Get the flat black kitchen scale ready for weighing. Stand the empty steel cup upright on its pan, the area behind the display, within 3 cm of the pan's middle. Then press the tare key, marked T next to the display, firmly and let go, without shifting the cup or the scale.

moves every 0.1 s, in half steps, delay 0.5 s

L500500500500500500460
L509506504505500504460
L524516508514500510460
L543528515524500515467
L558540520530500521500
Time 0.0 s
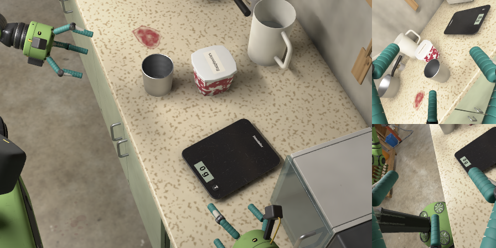C557 R532764366458540581589500546102e511778280 L453766471596528491484523404102e366801440

L567546524534502523500
L570548524537502524500
L568548525538500526500
L568548525538500526500
L568548525537500524500
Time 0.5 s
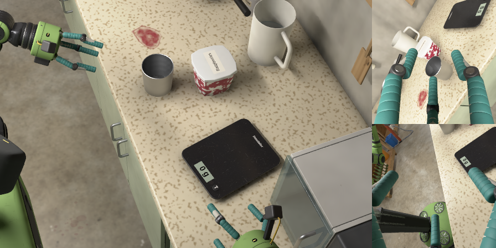C557 R532764366458540581589500546102e511778280 L459770473593536495482532407056e367798444

L567550526537500524500
L566552525537500524500
L566554525537500524500
L556550521533500522500e538422552
L541544516529500519500e530424543
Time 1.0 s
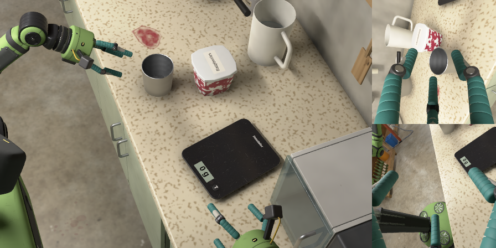C557 R532764366458540581589500546102e511778280 L475781478584554506472553420056e371787456

L524530511520500513500
L510516505
hold
hold
hold
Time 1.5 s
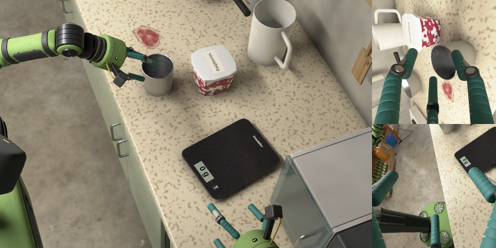C557 R532765366458540581589500546102e511778280 L488792483573564521461566435056e378771468

L503502501
L514514503
L526532507
L535552513e530502509
L540566515e538546500
L540568510e537570491
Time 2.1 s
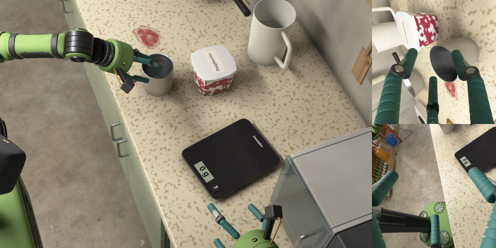C557 R532764366458540581589500546102e511778280 L490794484572565524459567438056e380768470

L532564506
L518550503
L507536500
L502520499
hold
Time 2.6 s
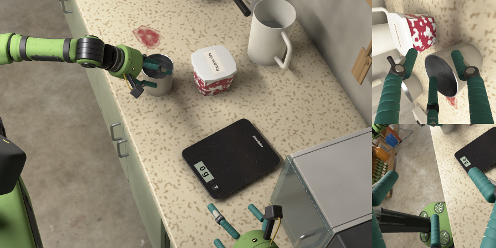C557 R532765366458540581589500546102e511778280 L497805486571566524459567438056e386771471

hold
L500500500500500500460
L500500500500500500460
L500500500500500500460
L500500500500500500460
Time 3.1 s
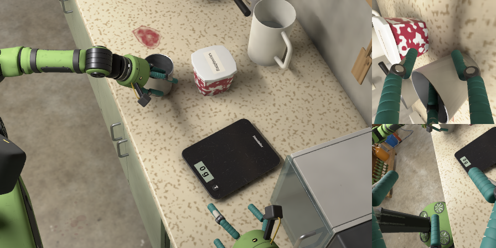C557 R532764366458540581589500546102e511778280 L499813487572565524459568438056e389778469

L500500500500500500482
L500498500
hold
hold
hold
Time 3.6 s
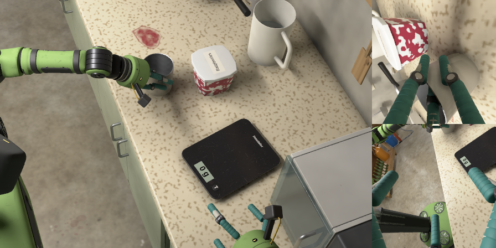C557 R532764366458540581589500546102e511778280 L499813487572565524459567438015e389778469

L501478497
L504456491
L515432467502502499500
L526422441500506500500
L538434411500512500500
L545454393500514500500
L552478384500516500500
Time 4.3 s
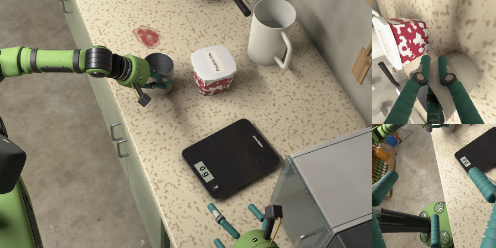C557 R532764366458540581589500546102e511778280 L500810486572565524460567438014e389776470

L559488384502516499500e587548480
L567494389500516500500e597546474
L576496392500514500500e606542468
L586496400499514498500e613536461
L594496409499516498500e612524457
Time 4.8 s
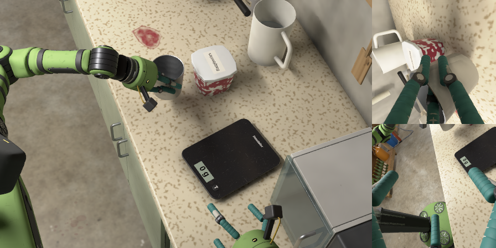C557 R532764366458540581589500546102e511778280 L508797467573565519455568442014e400782469

L602496418500516500500e610514453
L606500425500516500500e605506449
L606512428502514499500e596502446
L599524437502514499500
L574536453499512498500
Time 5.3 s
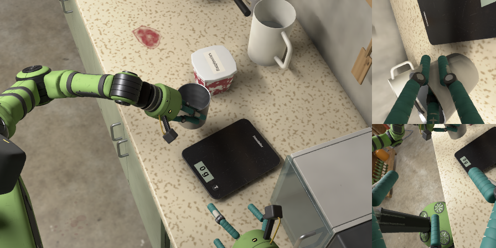C557 R532765366458540581589500546102e511778280 L525797444575565510449568447014e424790462

L545540474499510498500
L517530489
hold
L498504501
hold
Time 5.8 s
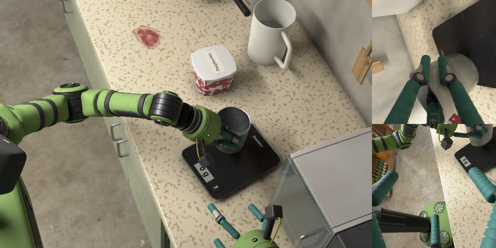C557 R532765366458540581589500546102e511778280 L548800429575566502443567454014e445791450

hold
hold
hold
L499500503
hold
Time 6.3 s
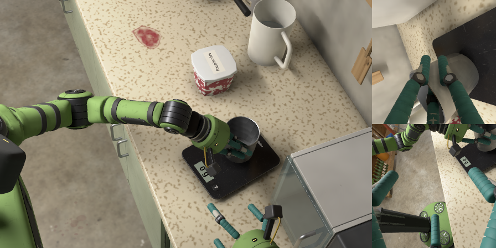C557 R532764366458540581589500546102e511778280 L550804427576565500442568455014e445793449

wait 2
L497512499500502500500
L499526498
L499530498
L499522498
L499512498501502502500
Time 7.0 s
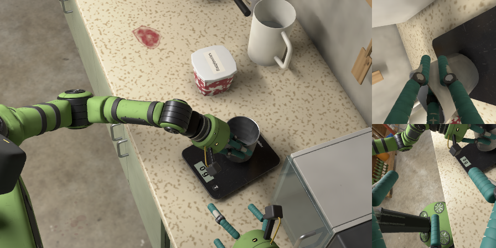C557 R532764366458540581589500546102e511778280 L550804428576565500442568455014e445793449

hold
hold
L500500500500500500500
hold
L500502500500500500536
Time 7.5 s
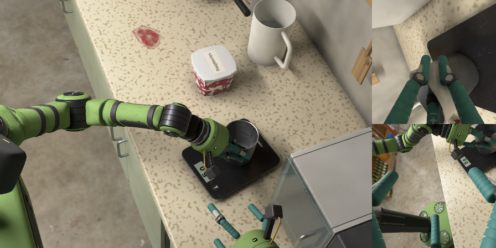C557 R532764366458540581589500546102e511778280 L550808428576565499441568455014e444795448

hold
hold
L500500500
hold
hold
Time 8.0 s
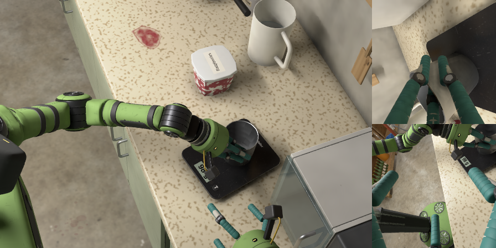C557 R532764366458540581589500546102e511778280 L550809428575566499441567456018e444794448

hold
hold
hold
L502498499
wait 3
L489476498
L479450492
L457422477499502498500e497480521
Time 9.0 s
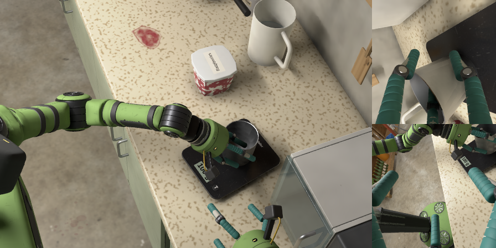C557 R532764366458540581589500546102e511778280 L550809427575566499441567456050e444794448

L443422458497506499460
L435466442497510499460
L439524434496512500460
L456580445497512502471
L475604464496512500500e450542492
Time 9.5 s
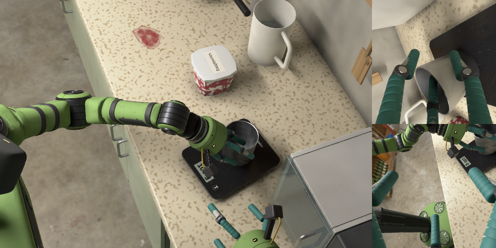C557 R532765366458540581589500546102e511778280 L546801426576565499441567456050e444793450

L488596481496510500500
L495572492496508500500
L498536497
hold
L500504500
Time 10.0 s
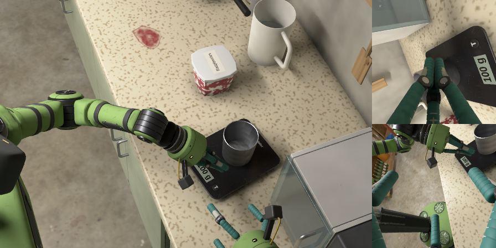C557 R532764366458540581589500546102e511778280 L535806414575565491437567459002e436798450

hold
hold
L499516503
L499530503
L499536503501502502500
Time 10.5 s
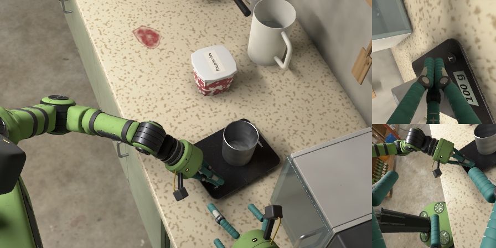C557 R532764366458540581589500546102e511778280 L534816413575565487436566460002e432801450

L501526502
L500516500
hold
hold
hold
